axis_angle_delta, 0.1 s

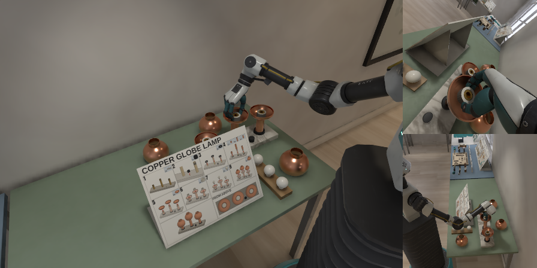R 526 -400 193, -1 0 -100, 57 82 -1, 37, tips 15 20 124, 24 72 125, 6 72 125, -10 41 65, -22 40 59. Base. Camera 314 512 857, 30 -71 -64, -94 -35 -5

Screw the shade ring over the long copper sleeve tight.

position: 0.0 -0.1 -0.1; rotation: -0.01 -0.01 -1.00 26.0; gripper: 2.0; thumb: 0.2 2.1 -0.5; index: -0.2 -1.1 -0.3; middle: -0.1 -1.2 -0.4; ring: 0.0 0.0 -0.3; little: 0.1 0.0 -0.3
base: 0.0 0.0 0.0
